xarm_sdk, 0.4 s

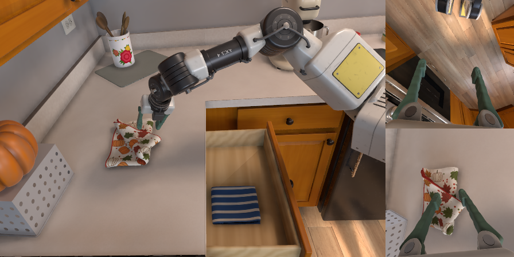R 507 -890 989, 1 -57 -82, -86 42 -30, 49. L 434 -19 902, 0 0 -100, 0 100 0, 124. Camera 895 -177 1561, -50 -61 -61, -73 68 -8
right.set_servo_cartesian([507.1, -890.3, 989.2, -160.1, -28.9, -126.3])
right.set_gripper_position(339)
left.set_servo_cartesian([433.8, -18.7, 902.3, 179.9, -0.2, -180.0])
left.set_gripper_position(850)

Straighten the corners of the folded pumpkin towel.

right.set_servo_cartesian([499.4, -855.7, 985.6, -165.2, -27.1, -121.0])
left.set_servo_cartesian([433.6, -18.7, 902.6, 180.0, -0.1, -180.0])
